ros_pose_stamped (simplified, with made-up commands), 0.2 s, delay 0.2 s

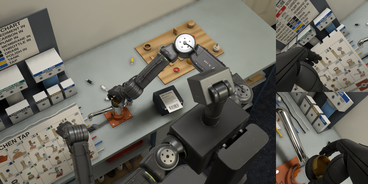R 494 110 135, -1 -1 -100, 98 19 -1, 59, tips 13 3 105, 20 75 105, 6 75 105, -9 34 50, -18 34 45. L 395 410 301, 0 0 -100, -100 0 0, 81, tips 13 10 103, 18 -89 104, 3 -90 105, -11 -90 102, -24 -88 86. Base. Camera -263 628 1597, 42 -36 -83, -65 -76 1
right_pose: {position: {x: 0.4940, y: 0.1098, z: 0.1352}, orientation: {x: -0.637, y: -0.771, z: 0.006, w: 0.002}}
right_gripper: {position: 0.0592}
right_thumb: {thumb_x: 0.0126, thumb_y: 0.0028, thumb_z: 0.1045}
right_index: {index_x: 0.0204, index_y: 0.0746, index_z: 0.1053}
right_middle: {middle_x: 0.0057, middle_y: 0.0746, middle_z: 0.1052}
right_ring: {ring_x: -0.0085, ring_y: 0.0343, ring_z: 0.0500}
right_little: {little_x: -0.0184, little_y: 0.0341, little_z: 0.0454}
left_pose: {position: {x: 0.3947, y: 0.4097, z: 0.3012}, orientation: {x: 0.707, y: -0.708, z: 0.000, w: 0.001}}
left_gripper: {position: 0.0806}
left_thumb: {thumb_x: 0.0126, thumb_y: 0.0104, thumb_z: 0.1033}
left_index: {index_x: 0.0177, index_y: -0.0891, index_z: 0.1042}
left_middle: {middle_x: 0.0033, middle_y: -0.0895, middle_z: 0.1052}
left_ring: {ring_x: -0.0106, ring_y: -0.0901, ring_z: 0.1021}
left_little: {little_x: -0.0236, little_y: -0.0879, little_z: 0.0857}
base: {forward: 0.0000, left: 0.0000, turn_left: 0.000}

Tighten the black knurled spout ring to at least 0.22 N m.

right_pose: {position: {x: 0.4924, y: 0.1100, z: 0.1353}, orientation: {x: -0.230, y: -0.973, z: 0.002, w: 0.002}}
right_gripper: {position: 0.0597}
right_thumb: {thumb_x: 0.0125, thumb_y: 0.0031, thumb_z: 0.1045}
right_index: {index_x: 0.0204, index_y: 0.0748, index_z: 0.1053}
right_middle: {middle_x: 0.0057, middle_y: 0.0749, middle_z: 0.1052}
right_ring: {ring_x: -0.0085, ring_y: 0.0338, ring_z: 0.0552}
right_little: {little_x: -0.0179, little_y: 0.0336, little_z: 0.0481}
left_pose: {position: {x: 0.3942, y: 0.4104, z: 0.3010}, orientation: {x: 0.707, y: -0.707, z: 0.000, w: 0.002}}
base: {forward: 0.0000, left: 0.0001, turn_left: 0.000}
